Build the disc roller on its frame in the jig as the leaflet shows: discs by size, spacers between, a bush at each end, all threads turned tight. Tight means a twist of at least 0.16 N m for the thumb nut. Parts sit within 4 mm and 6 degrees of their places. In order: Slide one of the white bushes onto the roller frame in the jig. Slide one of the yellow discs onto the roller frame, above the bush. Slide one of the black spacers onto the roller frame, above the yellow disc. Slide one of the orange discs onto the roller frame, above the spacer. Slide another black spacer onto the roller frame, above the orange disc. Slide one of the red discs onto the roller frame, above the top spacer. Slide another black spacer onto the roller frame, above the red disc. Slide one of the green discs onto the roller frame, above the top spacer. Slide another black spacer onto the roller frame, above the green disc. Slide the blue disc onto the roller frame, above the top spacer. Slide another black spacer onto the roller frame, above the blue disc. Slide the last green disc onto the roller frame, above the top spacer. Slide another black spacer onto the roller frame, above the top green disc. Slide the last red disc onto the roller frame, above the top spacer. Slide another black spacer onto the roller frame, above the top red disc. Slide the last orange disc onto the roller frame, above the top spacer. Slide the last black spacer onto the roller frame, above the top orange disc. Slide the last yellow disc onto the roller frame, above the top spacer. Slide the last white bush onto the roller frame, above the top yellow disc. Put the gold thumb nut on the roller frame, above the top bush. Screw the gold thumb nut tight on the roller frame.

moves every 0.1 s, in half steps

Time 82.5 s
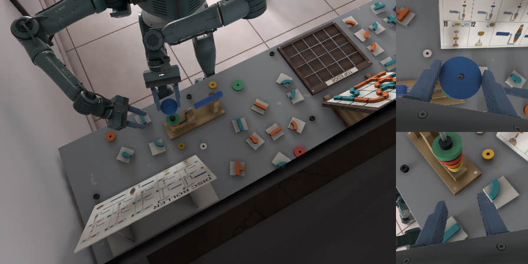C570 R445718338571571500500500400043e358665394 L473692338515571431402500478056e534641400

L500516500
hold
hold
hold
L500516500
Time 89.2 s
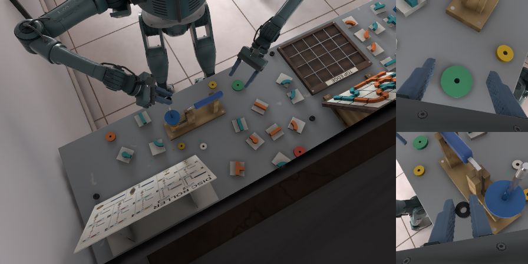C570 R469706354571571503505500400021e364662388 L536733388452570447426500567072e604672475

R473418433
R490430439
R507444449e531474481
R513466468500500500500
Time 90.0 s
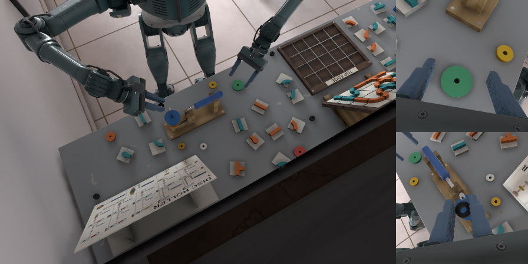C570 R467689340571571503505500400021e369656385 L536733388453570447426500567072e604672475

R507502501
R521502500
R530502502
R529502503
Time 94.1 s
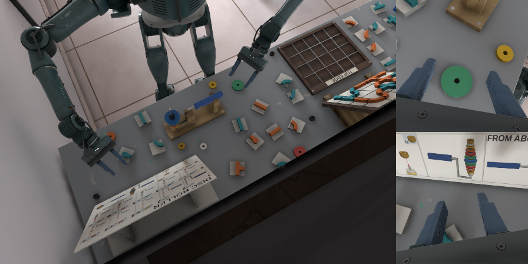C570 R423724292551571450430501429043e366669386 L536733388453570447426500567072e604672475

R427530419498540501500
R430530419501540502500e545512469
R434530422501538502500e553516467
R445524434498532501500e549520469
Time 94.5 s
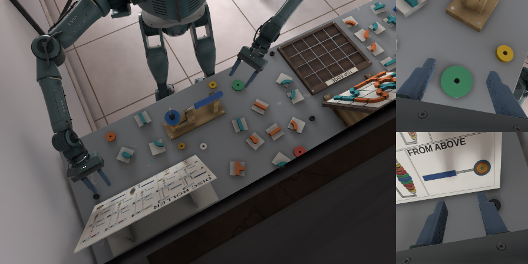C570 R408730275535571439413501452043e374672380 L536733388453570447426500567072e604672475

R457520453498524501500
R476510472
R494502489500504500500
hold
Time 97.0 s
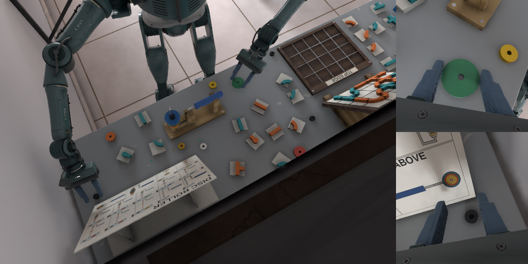C570 R402732269528571435408500461043e380675377 L535734387454570446424500565050e604672473

L455414470502484499500
L444416466500482500500
L435420462500480500500
L431428460501476502500
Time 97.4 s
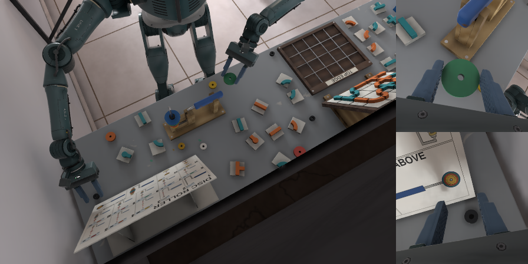C570 R402732269528571435408500461043e380675377 L524717380461571441416500555050e603666459

L425434456500470500500
L420440456498468501500
L417448454498464501500
L416456452501462502500
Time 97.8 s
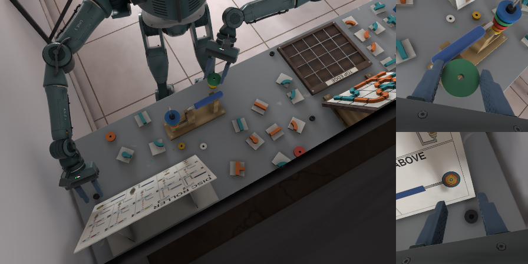C570 R402732269528571435408500461043e380675377 L508704371476571433406500535050e592657431

L416464452501462502500e389450380
L415468450500462500500e379452396
L416470449500464500500e371462415
L416474447500464500500
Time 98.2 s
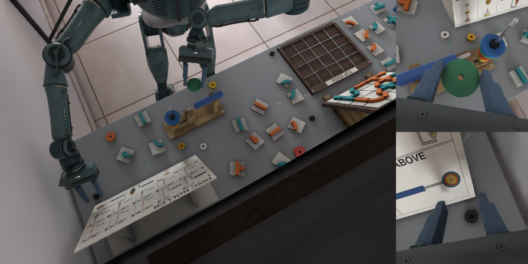C570 R402732269528571435408500461043e380675377 L490697361494571430400500508050e567648409

L416472447500464500500
L421476449500466500500
L435478458500472500500
L450484470498478501500
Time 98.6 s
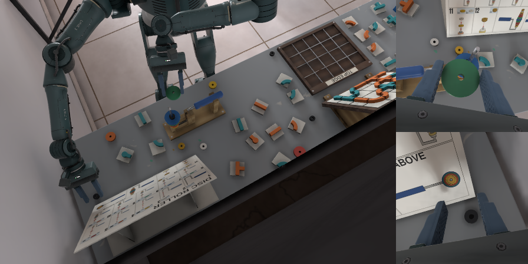C570 R402732269528571435408500461043e380675377 L474691350512571431401500483050e541645400

R500500500 L474490485498488501500
hold
hold
hold
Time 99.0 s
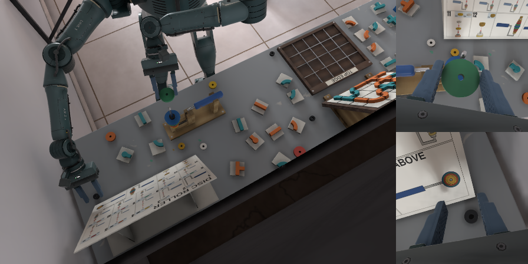C570 R402732269528571435408500461043e380675377 L471690348515571431403500478050e535645399

L504500478
L509500457
L510502451
L509502461
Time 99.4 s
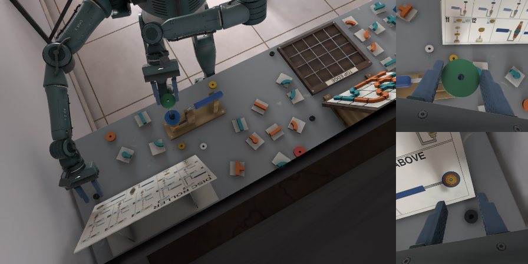C570 R402732269528571435408500461043e380676377 L472690341516571431402500478050e535646399

L506502477
L502504487
L500512496
L500520500
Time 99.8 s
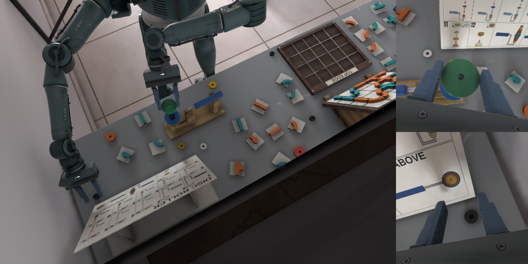C570 R402732269528571435408500461043e380675377 L473691338515571431402500478050e535647398

L500516500
L500506500
hold
hold
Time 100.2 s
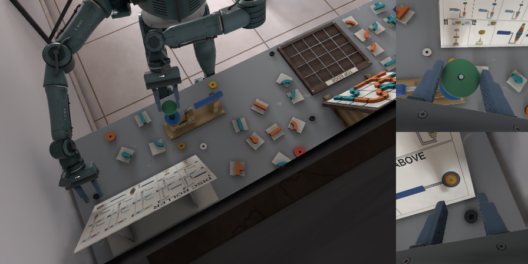C570 R402732269528571435408500461043e380676377 L473693338515571431402500478050e535648398

R496506502 L500514500
R492512502 L500530500
R490520503 L500546500
R492522502 L499560503
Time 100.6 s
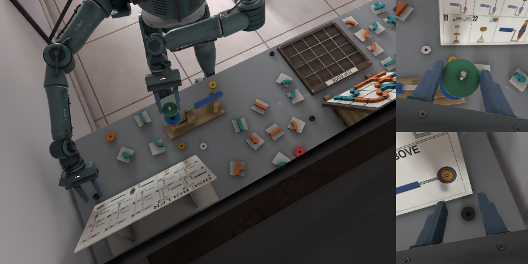C570 R401735269528571435408500461043e380677377 L473700338515570431402500478050e535650397

R494526501 L502564499e496524493
R496520502 L501548502
R498516501 L501534502
R500516500500500500493 L500524500
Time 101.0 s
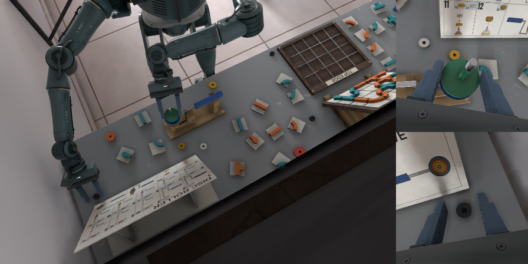C570 R400740269528571435408500461043e380680377 L473709338515571431402500478050e535655396

R500512500 L500512500
R500508500
hold
hold
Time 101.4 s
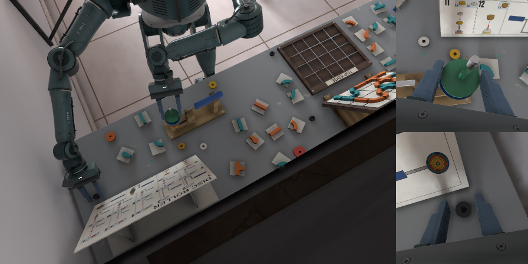C570 R400741269528571435408500461036e381681377 L473710338515571431402500478050e535656396

hold
R500500500500500500475 L500500500500500500510
hold
hold
hold
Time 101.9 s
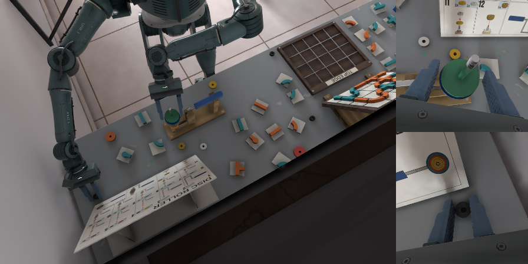C570 R400741269528571435408500461021e381681377 L473710338515571431402500478060e535656396

hold
hold
R501492502 L498494510
R502474504500496500500 L497482529
R512458514500490500500 L513472545
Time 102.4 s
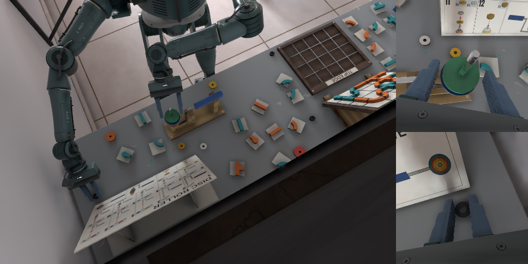C570 R400739270528571435408500460021e380680377 L472709340515571431402500478060e535655396

R528448528500482500500 L542472554500502500500
R541450544500476500500 L574482547500502500505
R550452552500472500500 L596496528
R554456560500470500500 L607508509e601494537
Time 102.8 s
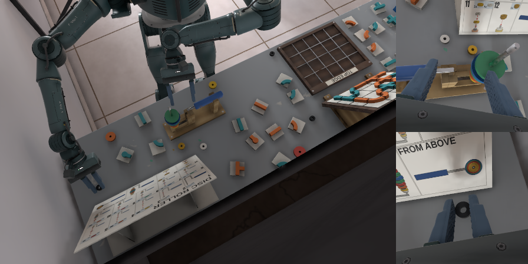C570 R408729278538571440415500447021e372672382 L486705350514570431402499479065e550651400

R557458560502470499500 L610516494
R557460560502470499500 L609520483
R559460559502470499500 L608524472
R558462562500470500500 L606526464
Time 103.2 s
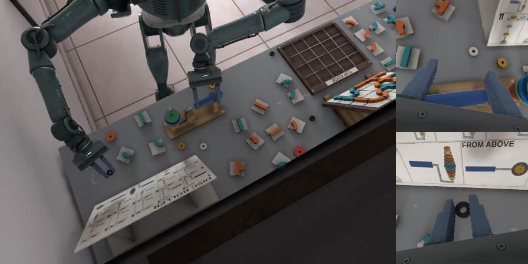C570 R420720290549571450429500430021e365668387 L508709347514571431402500479065e569654409

R558462562499470498500 L602524462e562516544
R557462560501470497500 L600524458e551514541
R560460561502468499500 L600526454e545520537
R557460560500470500500 L600530454e538522534
